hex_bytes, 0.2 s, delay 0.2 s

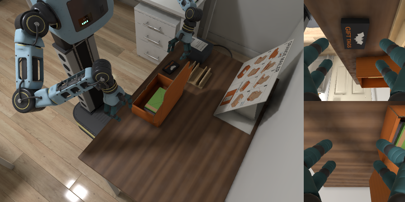R -117 809 469, 21 97 -15, 55 1 83, 61, tips 19 -39 131, 19 38 131, -19 38 131, -19 -38 131. L 151 891 882, -31 89 -35, 74 -1 -67, 70, tips 18 43 131, 19 -44 131, -19 -43 131, -19 42 131. Base. Camera 1776, 1 84 54, 100 -1 0

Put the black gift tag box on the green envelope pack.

80080080080080080075B8008008008008008008008008008008008007B080C912800800800419800800800800800800800800800800800800800800800
